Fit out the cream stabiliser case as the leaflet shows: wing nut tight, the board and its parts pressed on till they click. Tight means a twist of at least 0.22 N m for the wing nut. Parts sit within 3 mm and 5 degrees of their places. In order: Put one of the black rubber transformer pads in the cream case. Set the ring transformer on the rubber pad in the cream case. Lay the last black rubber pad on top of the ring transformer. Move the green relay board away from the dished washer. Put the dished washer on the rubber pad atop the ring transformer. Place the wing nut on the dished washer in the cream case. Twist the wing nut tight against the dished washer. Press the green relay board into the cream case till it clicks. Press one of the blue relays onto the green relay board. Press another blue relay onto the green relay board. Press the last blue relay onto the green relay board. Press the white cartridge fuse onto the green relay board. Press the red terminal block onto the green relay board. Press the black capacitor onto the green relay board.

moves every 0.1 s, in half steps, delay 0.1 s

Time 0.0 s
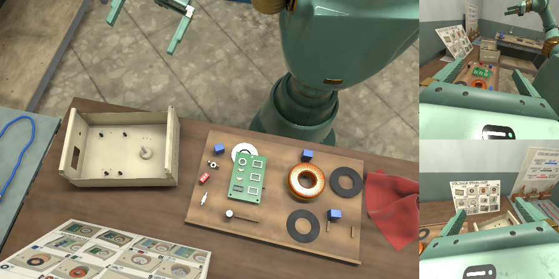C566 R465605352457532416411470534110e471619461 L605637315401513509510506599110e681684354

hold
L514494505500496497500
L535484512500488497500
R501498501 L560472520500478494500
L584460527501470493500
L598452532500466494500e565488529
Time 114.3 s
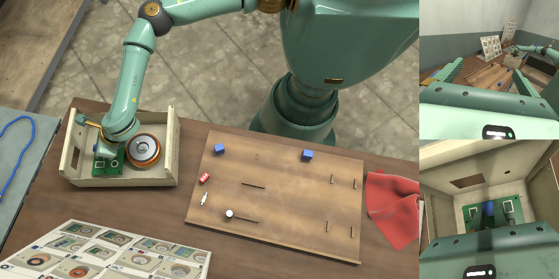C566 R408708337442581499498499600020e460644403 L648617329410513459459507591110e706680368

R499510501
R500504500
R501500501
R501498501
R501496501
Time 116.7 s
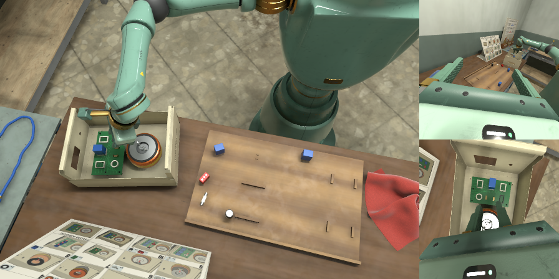C566 R431684336457590498461484591030e459637409 L647617328410513459459507591110e706680368

R632454498521434473500
R634464497520432472500
R637476497517430472506e502484483
R642494498513428471500e502488483
R642508498509426473500e503494481
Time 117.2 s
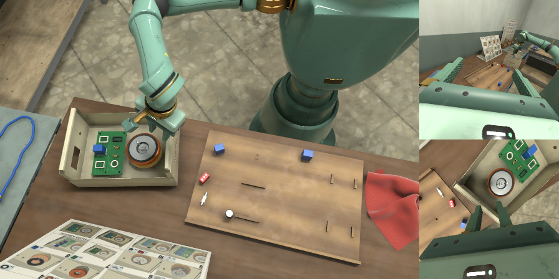C566 R462675335479598495417485554032e459634408 L647617328410513459459507591110e706680368

R642522498504426471500
R641528496500426473500
R640534497496426472500
R640534497492428474500
R639534499489430474500
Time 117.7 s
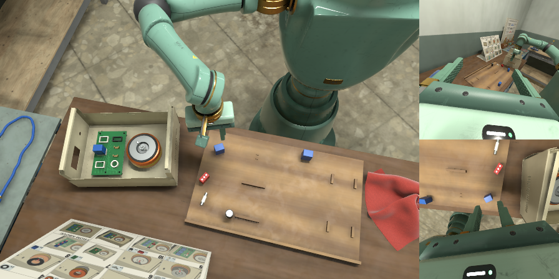C566 R501681334508599492401507485036e461634401 L647617328410513459459507591110e706680368

R639532499483428474500
R639532499479430473500
R639532499476430473500e519520452
R640532497472432475500
R637530497470434476500
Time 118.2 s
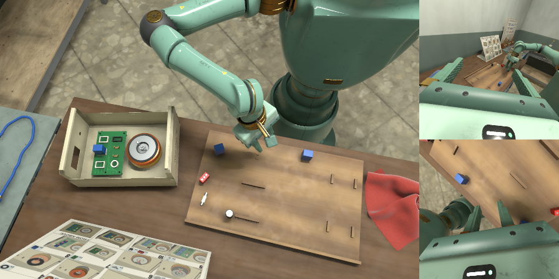C566 R536690333534593490433517428036e464639390 L647617328410513459459507591110e706680368

R633528499468438476500
R622526499466444478500
R592522500472458483500
R561518501481474488500
R528510501490488493500
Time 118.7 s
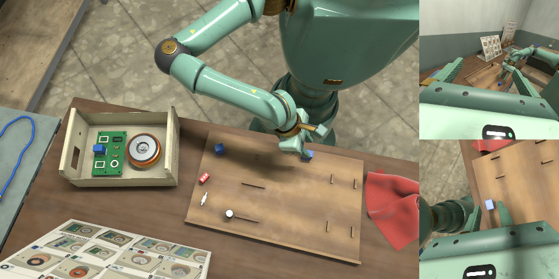C566 R565697332554583488476502403036e473648376 L647617328410513459459507591110e706680368

hold
R501500501
hold
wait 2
R501518501
R503536500501502499500
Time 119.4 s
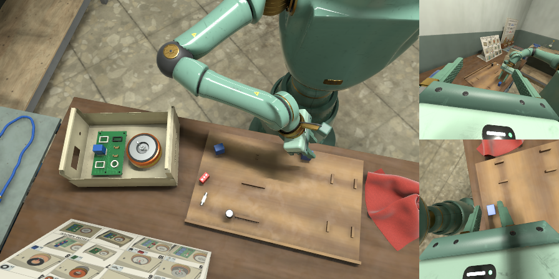C566 R568698332556582488479500402036e474650375 L647617328410513459459507591110e706680368

R503544500
R500540500
R500532500
R500524500
R500512500
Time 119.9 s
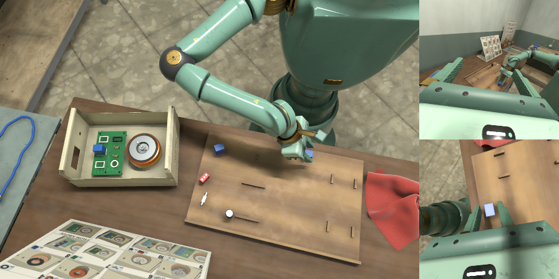C566 R568707332556582488478501402036e475655375 L647617328410513459459507591110e706680368

hold
R500500503
R500500503500500500464
hold
hold
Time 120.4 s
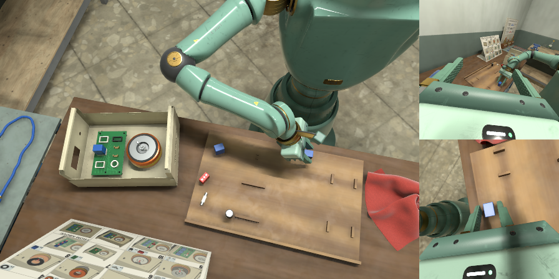C566 R568709332556582488478501402021e475655375 L647617328410513459459507591110e706680368

hold
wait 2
R500474500
R494448500501502501500
R476440500506510505500
R452448500515520508500
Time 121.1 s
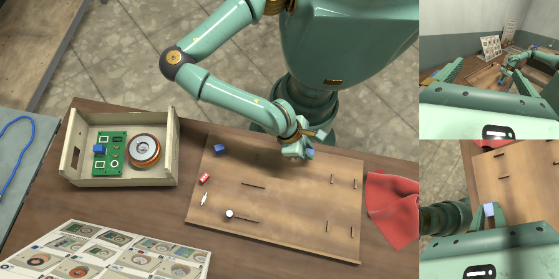C566 R568704332556582488477501403020e475653375 L647617328410513459459507591110e706680368

R419454497525536511500
R391458496531550517500e470452543
R375458495532558521500e467450548
R371458497531562523500e473456548
R371460497528564523500
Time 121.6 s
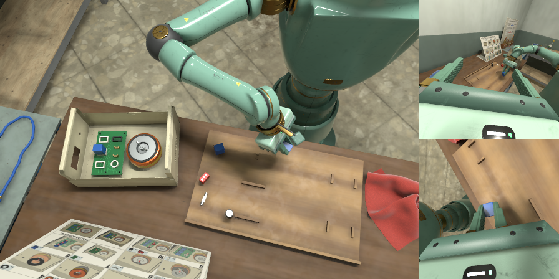C566 R546692331542590488445515418020e467642384 L647617328410513459459507591110e706680368

R369458495525566523500
R369458495522566523500
R369458495520566523500
R369458495515568525500
R369458495511568524500
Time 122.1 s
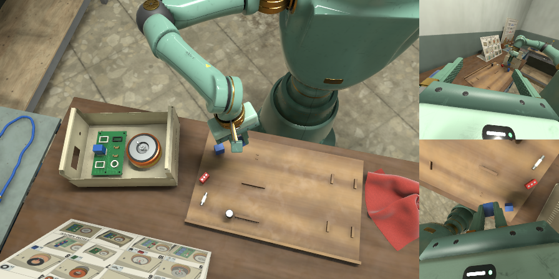C566 R512681330518598491407514466019e463635395 L647617328410513459459507591110e706680368

R369456495507568525500
R367458495504570525500
R368464494501570525500
R365472494497572527500
R365494494494570527500
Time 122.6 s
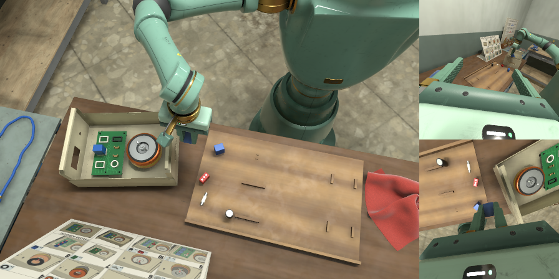C566 R479671329493600493404496527019e461631400 L647617328410513459459507591110e706680368

R364514496491570527500
R367536495489566527500
R372550495483564528500
R378558495480560528500
R379562496479558527500
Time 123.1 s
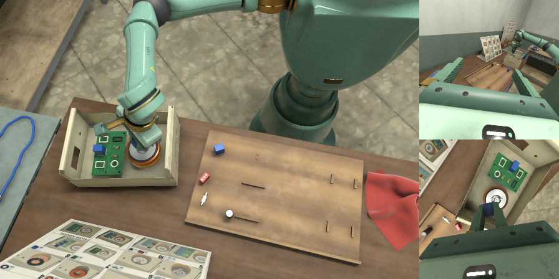C566 R445675328468595497439482578019e461633401 L647617328410513459459507591110e706680368

R381562495476556527500e502518489
R382562496473554527500
R394560496473548524500
R413556497477540520500
R446552500485524514500
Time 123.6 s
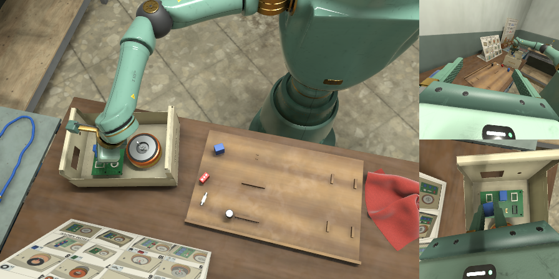C566 R418690327449586499483491598019e462639397 L647617328410513459459507591110e706680368

R476546500493510507500
R494530500
hold
hold
hold
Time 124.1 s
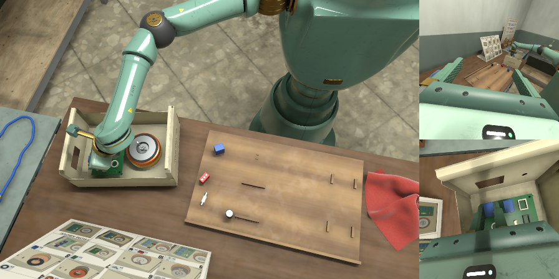C566 R408701326442582500499499600019e463643394 L647617328410513459459507591110e706680368

R499512501
R499522501
R499524501
R499518501
R497518503
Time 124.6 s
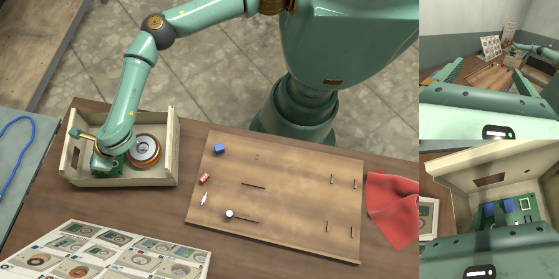C566 R408704326442582500499499600019e463644393 L647617328410513459459507591110e706680368

R496522502
hold
hold
hold
R499508501
R499504501
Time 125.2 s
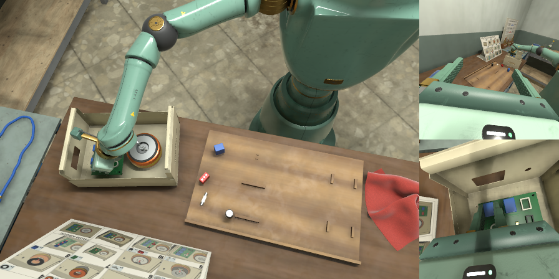C566 R408706326442581500498499600019e464645393 L648617329410513459459507591110e706680368

R500500503
R500498503
hold
hold
hold
R501500501500500500514
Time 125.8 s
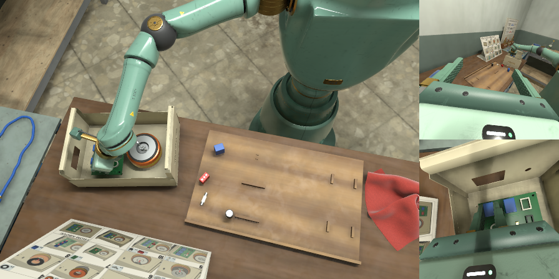C566 R408706326442582500498499600019e463645393 L647617328410513459459507591110e706680368

R501500501500500500510
R499500501
hold
R500494500
R501470501
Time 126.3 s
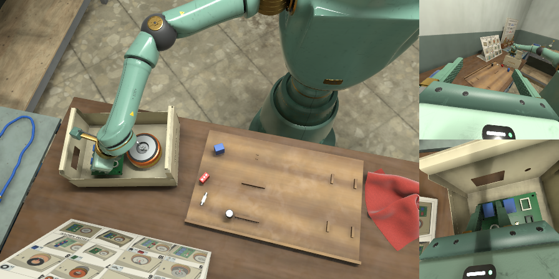C566 R408706327442582500498499600029e463645393 L647617328410513459459507591110e706680368

R504446501
R519434503500498500500
R538436505501496499500
R570440509503494494500
R601446513502490491500
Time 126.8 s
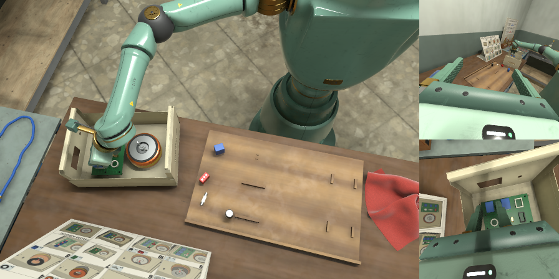C566 R412694327442582499497499600029e462641397 L647617328410513459459507591110e706680368

R617450517502488491500
R624450518504490490506
R625454516504490490500
R625458516504488490500
R625466516502488489500
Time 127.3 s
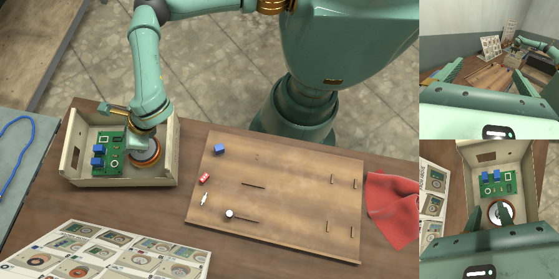C566 R441680330449586495487498599035e460636405 L647617328410513459459507591110e706680368

R630478517502488489500e502482489
R628504516502488489500
R625530516504488490500
R618560515504488490500
R608576514501490490500
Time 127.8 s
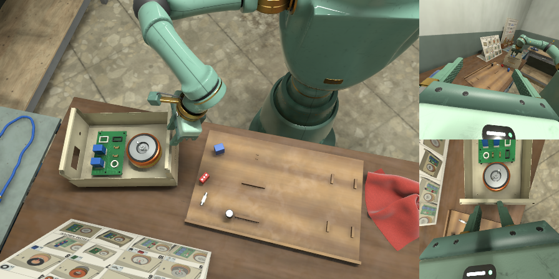C566 R473678334457590490476499597035e460634402 L647617328410513459459507591110e706680368

R600584515501490490500
R591582512502492491500
R570566509501494493500
R546546506500496494500
R523524504
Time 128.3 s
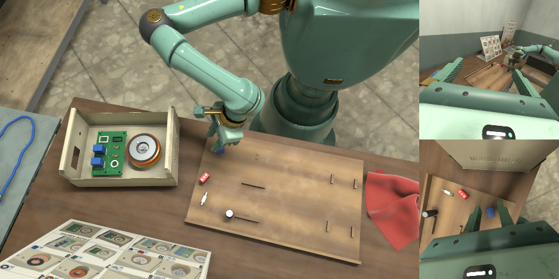C566 R497697337463592488469499595035e464641392 L647617328410513459459507591110e706680368

hold
hold
hold
R500518500500498500500
R501534499
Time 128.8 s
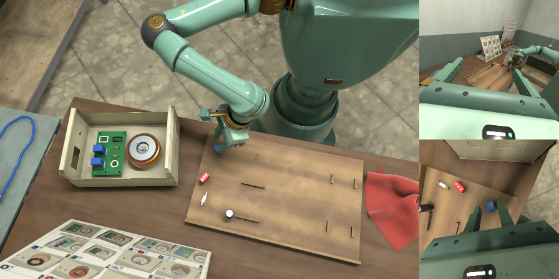C566 R500700338464593488468500595035e464642391 L647617328410513459459507591110e706680368

R501542499
R501538499
R501532501
R501522501
R499512501
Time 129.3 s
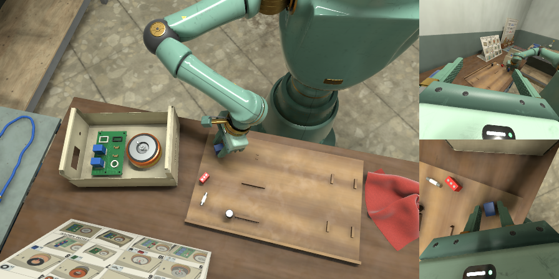C566 R500710337464593488467500594035e465646390 L647617328410513459459507591110e706680368

hold
hold
R501498501501500499464
hold
hold
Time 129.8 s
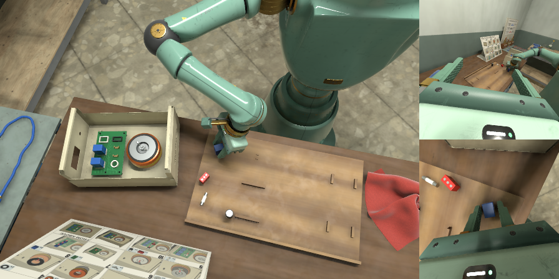C566 R500711337464593488467500594035e465647390 L647617328410513459459507591110e706680368

hold
hold
hold
R500472500
R496442502
R478418504500502500500
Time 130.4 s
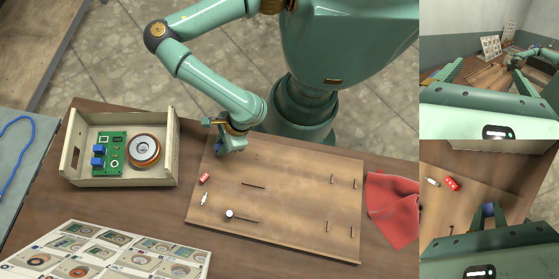C566 R500708337465593488467500594020e465646390 L647617328410513459459507591110e706680368

R456410506500504500500
R437402507500506500500
R423400508501508501500
R414400509500510503500
R410410510500510503500
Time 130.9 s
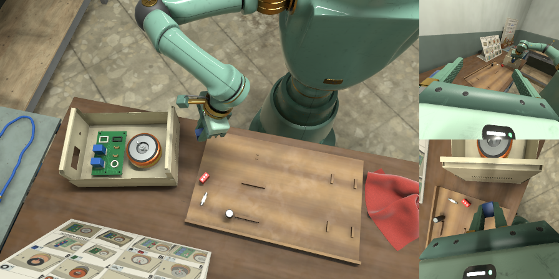C566 R486683339465593490471500596020e461637400 L647617328410513459459507591110e706680368

R396432511501510501500
R382458512500512500500
R375488513499514501500
R372512514500514503500
R372532514500512503500
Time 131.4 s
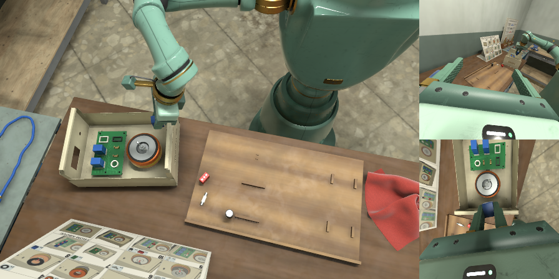C566 R457672342464593493482500598020e458635413 L647617328410513459459507591110e706680368

R375542513500512503500
R377548513499512501500
R379550512497512503500
R379552512499512504500
R384554512499512504500
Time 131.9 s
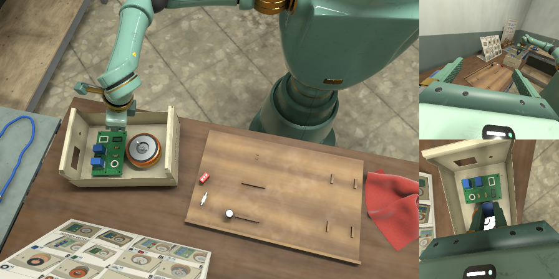C566 R429682345464593497491500600020e458637418 L647617328410513459459507591110e706680368

R410564510500510503500
R439570507
R470570503499502501500
R489560501
R499538501
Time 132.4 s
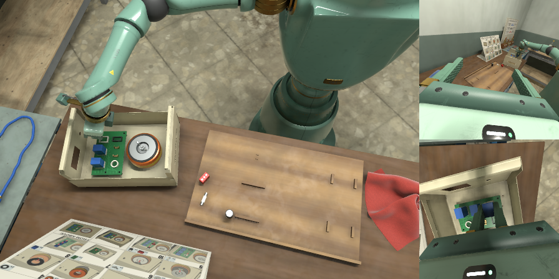C566 R408700347463593500498500600020e458639413 L647617328410513459459507591110e706680368

hold
R501500501
hold
R500502500
R501512501501500501500
R503522503501502501500
